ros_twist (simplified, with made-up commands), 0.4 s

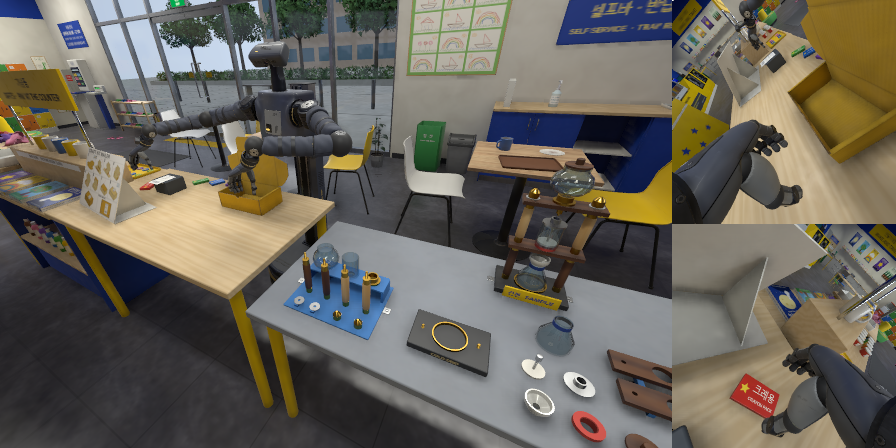R 568 -656 898, 0 0 -100, 66 -75 0, 81, tips 15 -1 125, 21 95 126, 4 95 125, -12 96 122, -27 96 106. L 462 200 934, 0 0 -100, -21 98 0, 60, tips 15 -9 124, 21 -84 126, 4 -85 125, -13 -85 121, -28 -87 109. Base. Camera 1046 1179 1394, -65 -56 -51, -63 77 -4

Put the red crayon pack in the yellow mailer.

right_twist: {linear: {x: 0.003, y: -0.003, z: -0.081}, angular: {x: 0.00, y: 0.00, z: 0.00}}
right_gripper: {position: 0.081}
right_thumb: {thumb_x: 0.000, thumb_y: 0.000, thumb_z: 0.000}
right_index: {index_x: 0.000, index_y: 0.000, index_z: 0.000}
right_middle: {middle_x: 0.000, middle_y: 0.000, middle_z: 0.000}
right_ring: {ring_x: 0.000, ring_y: 0.000, ring_z: 0.000}
right_little: {little_x: 0.000, little_y: 0.000, little_z: 0.000}
left_twist: {linear: {x: 0.000, y: 0.000, z: 0.000}, angular: {x: 0.00, y: 0.00, z: 0.00}}
left_gripper: {position: 0.060}
left_thumb: {thumb_x: 0.000, thumb_y: 0.000, thumb_z: 0.000}
left_index: {index_x: 0.000, index_y: 0.000, index_z: 0.000}
left_middle: {middle_x: 0.000, middle_y: 0.000, middle_z: 0.000}
left_ring: {ring_x: 0.000, ring_y: 0.000, ring_z: 0.000}
left_little: {little_x: 0.000, little_y: 0.000, little_z: 0.000}
cmd_vel: {linear: {x: 0.000, y: 0.000}, angular: {z: 0.000}}
